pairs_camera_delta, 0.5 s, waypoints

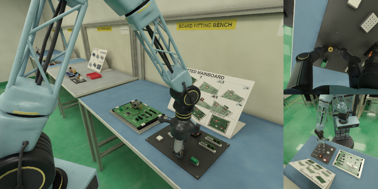R 172 241 668, 7 89 45, 50 -42 75, 14, tips 0 -20 176, 30 124 157, 0 17 179, -30 125 157. Base. Camera 527, -5 -91 -41

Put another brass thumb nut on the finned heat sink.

position x=+0 y=+0 z=+0 grip=-14 thumb thumb_x=+0 thumb_y=+9 thumb_z=-4 index index_x=+0 index_y=-13 index_z=+10 middle middle_x=+0 middle_y=-15 middle_z=-6 ring ring_x=+0 ring_y=-13 ring_z=+10 | base forward=+0 left=+0 turn_left=+0.0
